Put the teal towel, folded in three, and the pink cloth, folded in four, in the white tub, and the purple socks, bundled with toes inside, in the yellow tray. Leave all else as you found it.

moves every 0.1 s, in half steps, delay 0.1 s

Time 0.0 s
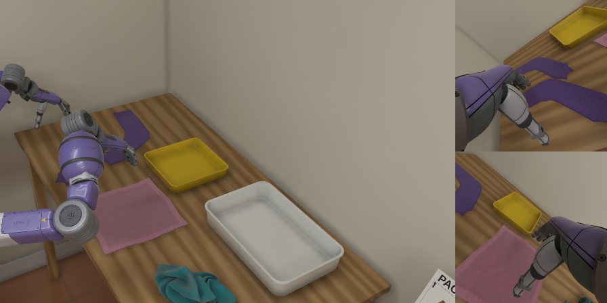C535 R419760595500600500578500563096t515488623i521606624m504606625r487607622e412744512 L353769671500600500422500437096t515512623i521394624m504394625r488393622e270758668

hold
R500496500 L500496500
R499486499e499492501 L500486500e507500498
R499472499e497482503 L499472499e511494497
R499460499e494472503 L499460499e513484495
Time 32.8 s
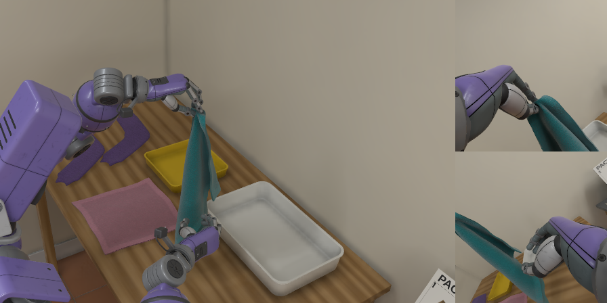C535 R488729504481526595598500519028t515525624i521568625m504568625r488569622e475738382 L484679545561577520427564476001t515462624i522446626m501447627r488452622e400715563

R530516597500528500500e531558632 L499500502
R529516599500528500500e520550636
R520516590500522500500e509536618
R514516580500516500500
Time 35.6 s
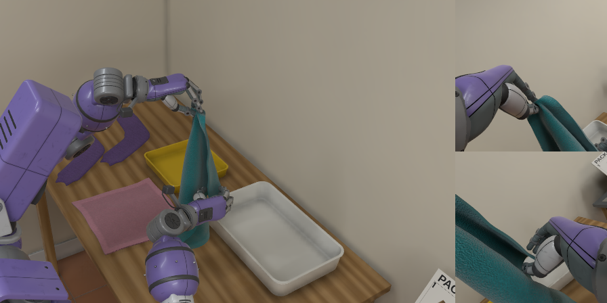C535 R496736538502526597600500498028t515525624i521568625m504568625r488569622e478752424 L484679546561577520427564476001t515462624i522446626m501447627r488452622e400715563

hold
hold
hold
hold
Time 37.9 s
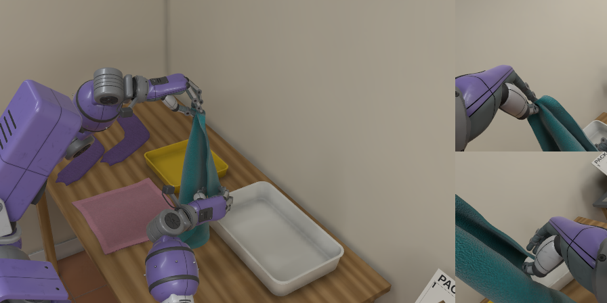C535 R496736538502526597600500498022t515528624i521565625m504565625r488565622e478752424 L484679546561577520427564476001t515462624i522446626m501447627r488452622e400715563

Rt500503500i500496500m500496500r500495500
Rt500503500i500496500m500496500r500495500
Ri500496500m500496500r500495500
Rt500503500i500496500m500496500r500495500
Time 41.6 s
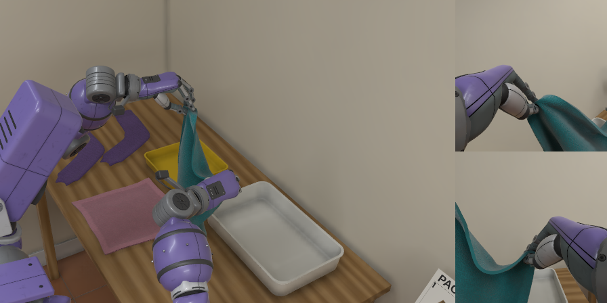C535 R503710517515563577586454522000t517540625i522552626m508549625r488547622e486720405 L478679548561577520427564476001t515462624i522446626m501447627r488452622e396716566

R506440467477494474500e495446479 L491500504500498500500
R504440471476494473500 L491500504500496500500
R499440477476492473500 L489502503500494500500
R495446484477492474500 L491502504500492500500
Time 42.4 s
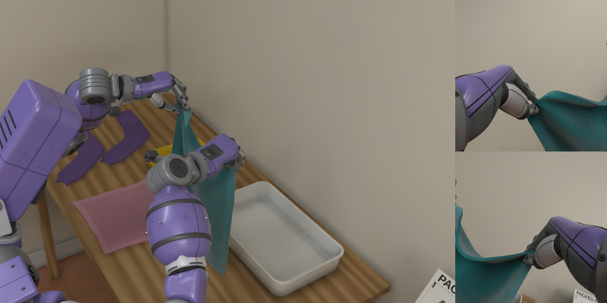C535 R504684506537576553558436551000t517540625i522552626m508550625r488547622e484701403 L474679550559576526430564469001t515462624i522446626m501447627r488452622e394715566

R496464491486496484500e493470501 L495500502500492500500
R497478494490496488500 L497500501
R499490497 L498500499500498500500
hold
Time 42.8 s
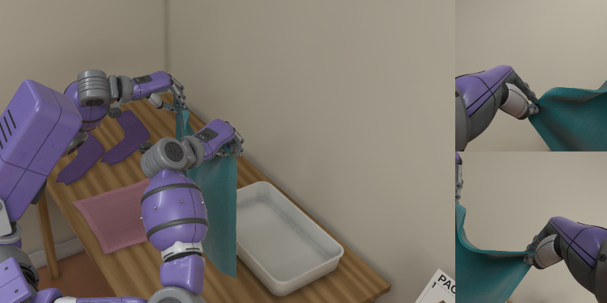C535 R503678504543577548551436557000t517540625i522552626m508550625r488547622e483697403 L473679551558576528431565467001t515462624i522446626m501447627r488452622e395715566

hold
hold
hold
hold
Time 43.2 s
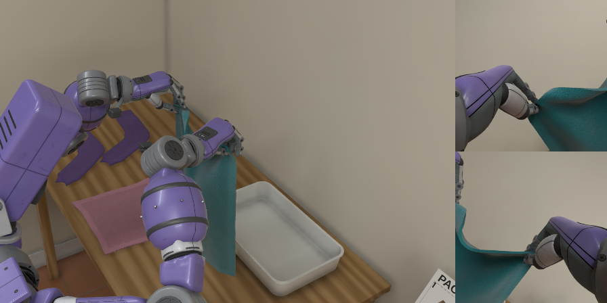C535 R503678504543577548551436557000t517540625i522552626m508550625r488547622e483697404 L473679551558576528431565467001t515462624i522446626m501447627r488452622e395715566

hold
hold
hold
hold
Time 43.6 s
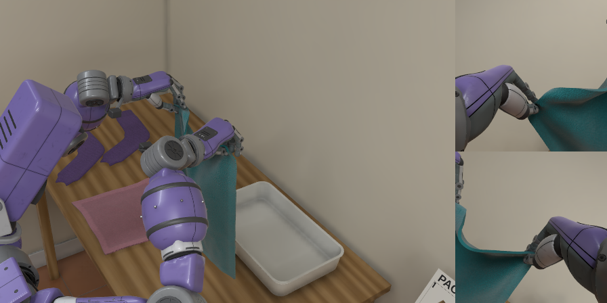C535 R503678504543577548551436557000t517540625i522552626m508550625r488547622e483697404 L473679551558576528431565467001t515462624i522446626m501447627r488452622e395715566

hold
hold
hold
hold
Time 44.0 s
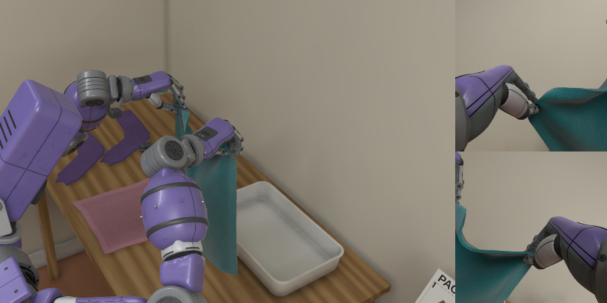C535 R503678504543577548551436557000t517540625i522552626m508550625r488547622e483697404 L473679551558576528431565467001t515462624i522446626m501447627r488452622e395715566

hold
hold
hold
hold
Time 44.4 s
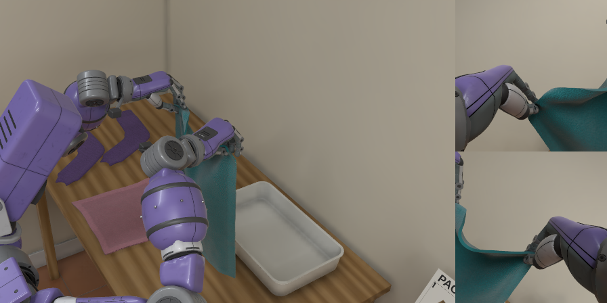C535 R503678504543577548551436557000t517540625i522552626m508550625r488547622e483697404 L473679551558576528431565467001t515462624i522446626m501447627r488452622e395715566

hold
hold
hold
hold
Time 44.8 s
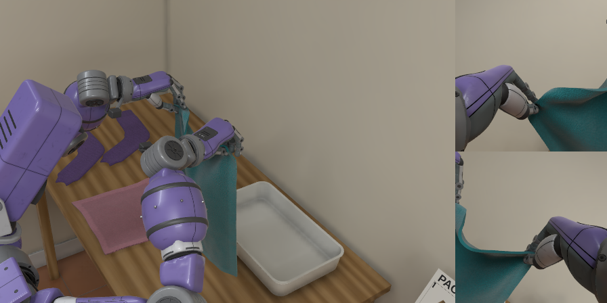C535 R503678504543577548551436557000t517540625i522552626m508550625r488547622e483697404 L473679551558576528431565467001t515462624i522446626m501447627r488452622e395715566

hold
hold
hold
hold
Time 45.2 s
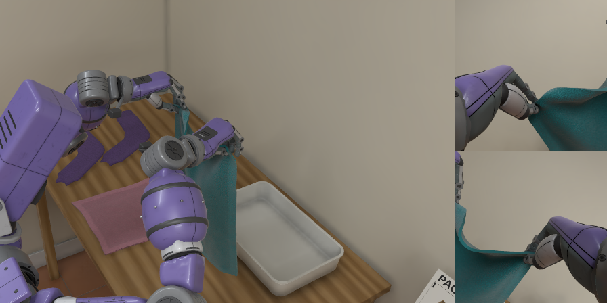C535 R503678504543577548551436557000t517540625i522552626m508550625r488547622e483697404 L473679551558576528431565467001t515462624i522446626m501447627r488452622e395715566

hold
hold
hold
hold
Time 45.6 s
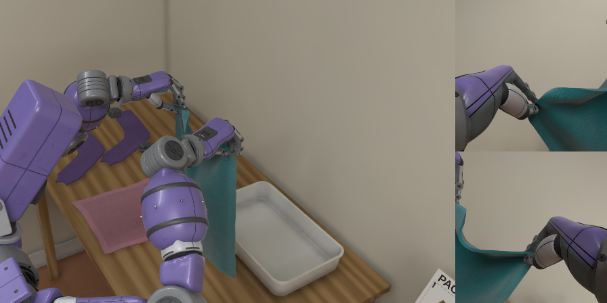C535 R503678504543577548551436557000t517540625i522552626m508550625r488547622e483697404 L473679551558576528431565467001t515462624i522446626m501447627r488452622e395715566

hold
hold
hold
hold
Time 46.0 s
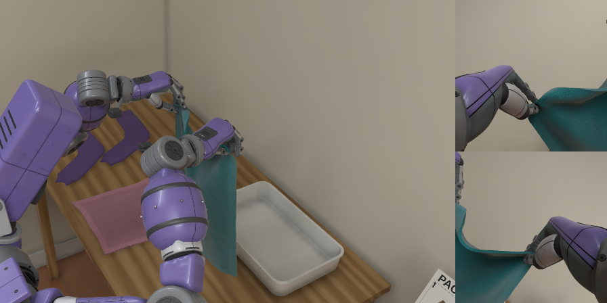C535 R503678504543577548551436557000t517540625i522552626m508550625r488547622e483697404 L473679551558576528431565467001t515462624i522446626m501447627r488452622e395715566

hold
hold
hold
hold
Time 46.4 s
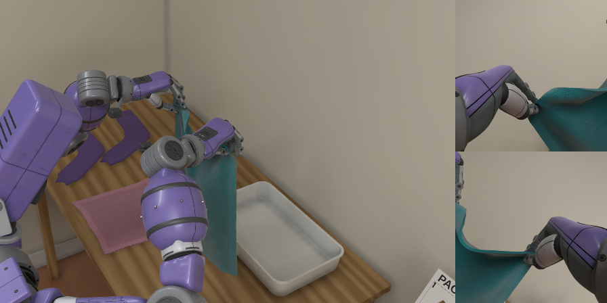C535 R503678504543577548551436557000t517540625i522552626m508550625r488547622e483697404 L473679551558576528431565467001t515462624i522446626m501447627r488452622e395715566

hold
B505501500
B517502500
R503500504 B532503500
B545505500
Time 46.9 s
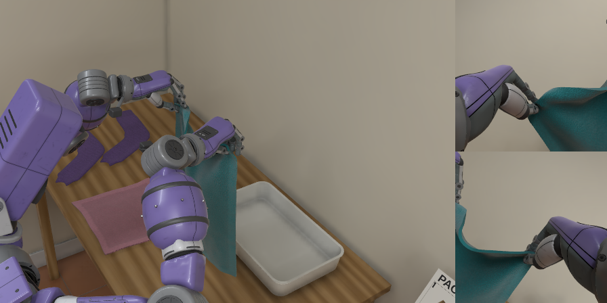C535 R505677506543576548551435557000t517540625i522552626m508550625r488547622e488697408 L475678553558576529432565467001t515462624i522446626m501447627r488452622e400715571

B553506500
B558506500
B557506500
B551505500
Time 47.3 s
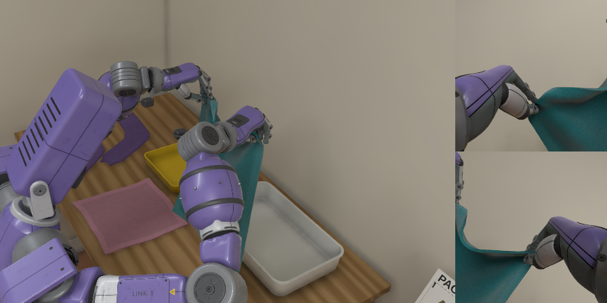C535 R524678522543577548551436557000t517540625i522552626m508550625r488547622e507697423 L494679568558576529431565466001t515462624i522446626m501447627r488452622e419715586

B539504500
B526503500
B511501500
hold
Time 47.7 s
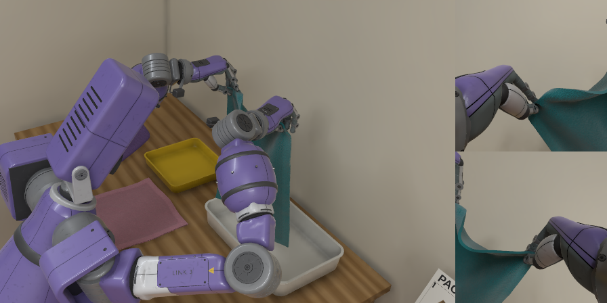C535 R538678533543577548551436557000t517540625i522552626m508550625r488547622e517697431 L507680579558577528431564466001t515462624i522446626m501447627r488452622e429715594

hold
hold
hold
hold
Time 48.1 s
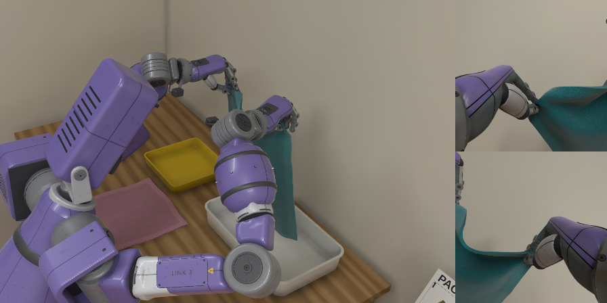C535 R536678531543577548551436557000t517540625i522552626m508550625r488547622e516697431 L506679578558576528431565467001t515462624i522446626m501447627r488452622e428715593

hold
hold
hold
hold
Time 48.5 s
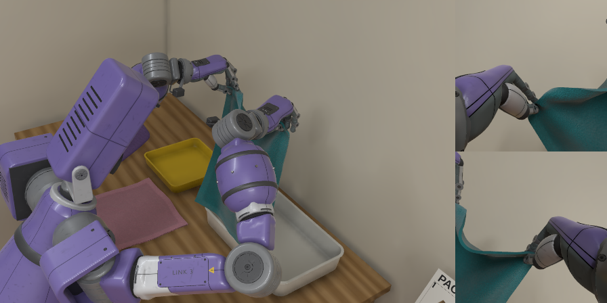C535 R536678531543577548551436557000t517540625i522552626m508550625r488547622e516697431 L506679578558576528431565467001t515462624i522446626m501447627r488452622e428715594

hold
R514502508 L513504509
R533506515 L529508522500498500500
R561512530 L553516540
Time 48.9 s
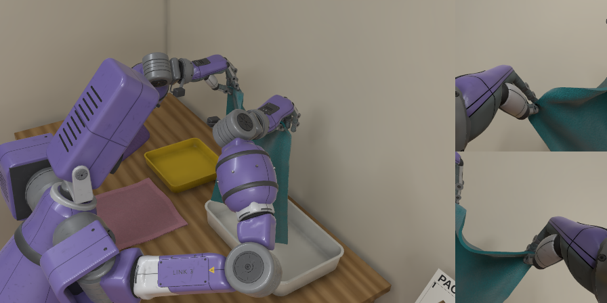C535 R538678533543576548551436557000t517540625i522552626m508550625r488547622e517697432 L508680579558576529431564466001t515462624i522446626m501447627r488452622e429715593

R581516539 L570522551500496500500
R590518544 L580526559
R589516541e505506541 L577526555501496498500
R567512531e502500530 L559518543
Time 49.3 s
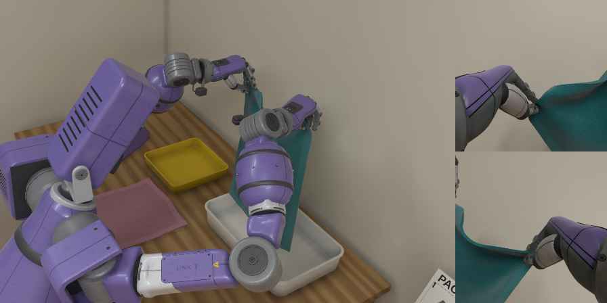C535 R556682541542577548551436557000t517540625i522552626m508550625r488547622e518700441 L523685591557577530432564464001t515462624i522446626m501447627r488452622e433718591

R542506520 L537510529501498498500
R520502509 L518504514
hold
R500498500
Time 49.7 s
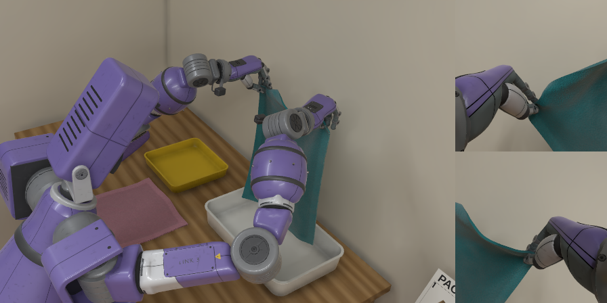C535 R564683545543577548551436557000t517540625i522552626m508550625r488547622e518700444 L530687596557577530432564464001t515462624i522446626m501447627r488452622e435718589

hold
hold
hold
hold
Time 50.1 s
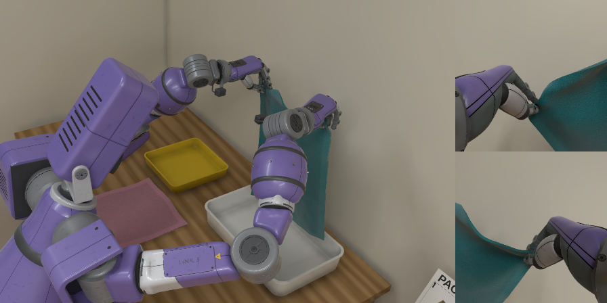C535 R564683545543577548551436557000t517540625i522552626m508550625r488547622e518700444 L530687596557576531433565464001t515462624i522446626m501447627r488452622e435718589

hold
hold
hold
hold
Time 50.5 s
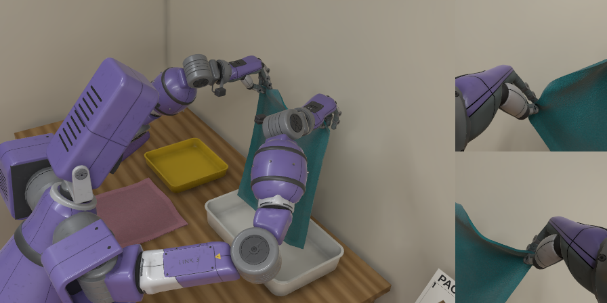C535 R564683545543577548551436557000t517540625i522552626m508550625r488547622e518700444 L530687596557576531433565464001t515462624i522446626m501447627r488452622e435718589

hold
hold
hold
hold
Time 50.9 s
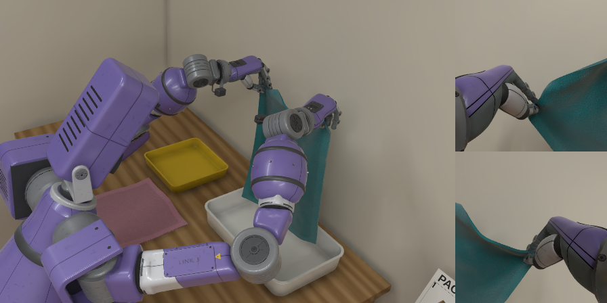C535 R564683545543577548551436557000t517540625i522552626m508550625r488547622e518700444 L530687596557576531433565464001t515462624i522446626m501447627r488452622e435718589

hold
hold
hold
hold
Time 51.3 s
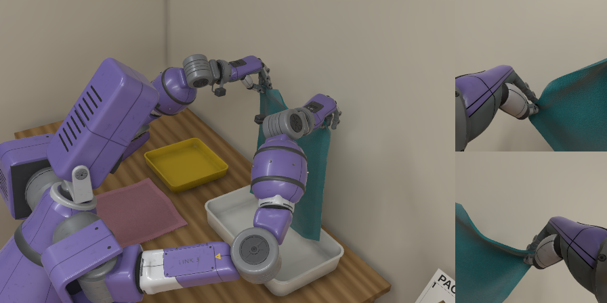C535 R564683545543577548551436557000t517540625i522552626m508550625r488547622e518700444 L530687596557576531433565464001t515462624i522446626m501447627r488452622e435718589

hold
hold
hold
hold
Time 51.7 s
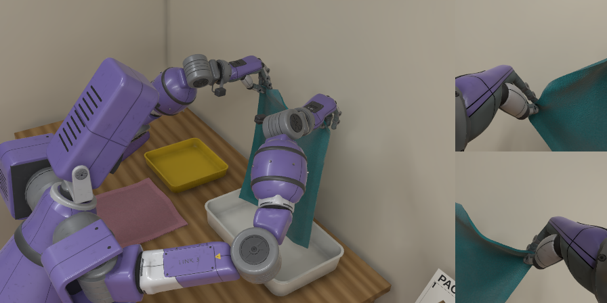C535 R564683545543577548551436557000t517540625i522552626m508550625r488547622e518700444 L530687596557576531433565464001t515462624i522446626m501447627r488452622e435718589

hold
hold
hold
hold
